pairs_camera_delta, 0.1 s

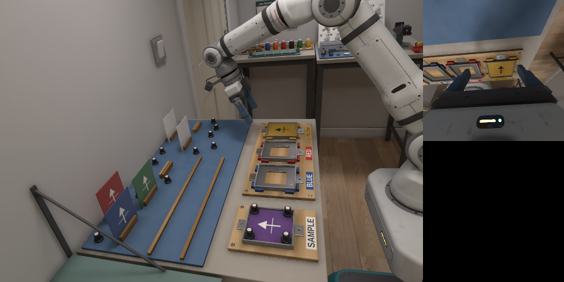R 135 -98 980, 53 79 31, 26 -50 83, 107. Base. Camera 506, -13 -86 -48

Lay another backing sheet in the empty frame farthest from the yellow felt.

position x=-30 y=-5 z=-6 rotation rx=+2.4 ry=-4.7 rz=+7.7 | base forward=+0 left=+0 turn_left=+0.0
